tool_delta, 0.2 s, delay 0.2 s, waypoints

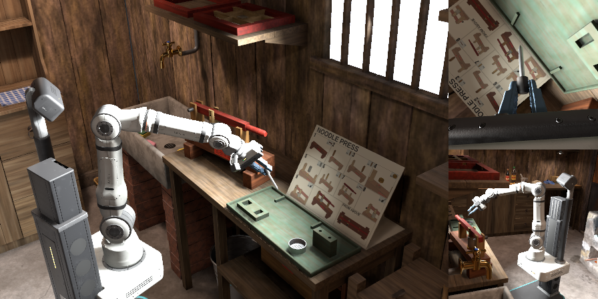R 99 927 1591, 69 70 16, -72 66 21, 16. Camera 1129, -2 47 88, 100 5 0

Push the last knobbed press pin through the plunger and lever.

R434552467497490440490
